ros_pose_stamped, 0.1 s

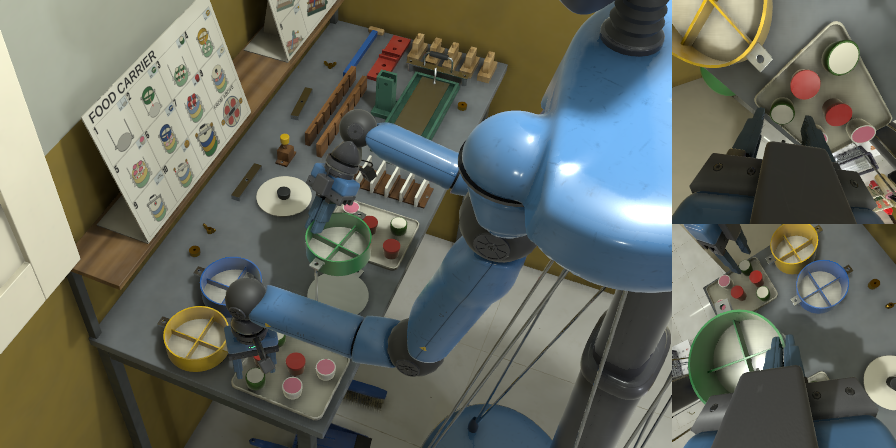R 528 4 1006, 10 57 -81, 98 -20 -2, 7. L 484 286 880, 0 0 -100, -70 -71 0, 54. Base. Camera -142 965 2315, 36 -56 -74, -84 -54 0
right_pose: {position: {x: 0.5285, y: 0.0039, z: 1.0064}, orientation: {x: -0.740, y: -0.599, z: -0.229, w: 0.202}}
right_gripper: {position: 0.0069}
left_pose: {position: {x: 0.4842, y: 0.2864, z: 0.8805}, orientation: {x: -0.926, y: 0.378, z: 0.000, w: 0.000}}
left_gripper: {position: 0.0540}
base: {forward: 0.0000, left: 0.0000, turn_left: 0.000}

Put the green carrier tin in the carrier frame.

right_pose: {position: {x: 0.5286, y: 0.0040, z: 1.0011}, orientation: {x: -0.743, y: -0.596, z: -0.230, w: 0.201}}
right_gripper: {position: 0.0004}
left_pose: {position: {x: 0.4843, y: 0.2864, z: 0.8804}, orientation: {x: -0.926, y: 0.378, z: 0.000, w: 0.000}}
base: {forward: 0.0000, left: 0.0001, turn_left: 0.000}
